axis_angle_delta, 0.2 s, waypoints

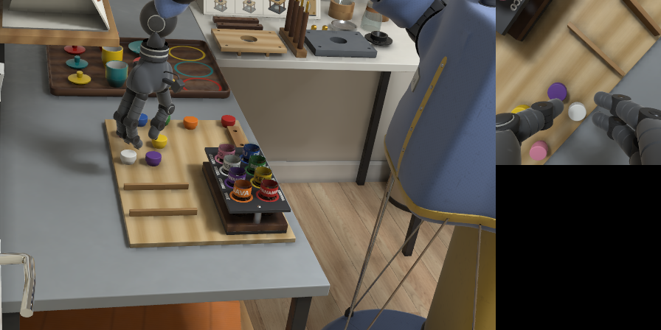R 771 97 99, 4 5 -100, 67 74 7, 40, tips 0 -32 176, 15 30 178, -15 30 178. Base. Camera 728 1701 960, -10 -86 -49, -99 4 13

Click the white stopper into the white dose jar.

position: 2.9 -2.3 -2.1; rotation: 0.04 -0.30 -0.95 1.7; gripper: 3.9; thumb: 0.0 0.1 0.0; index: 0.0 0.0 0.0; middle: 0.0 0.0 0.0
base: 0.0 0.0 0.0
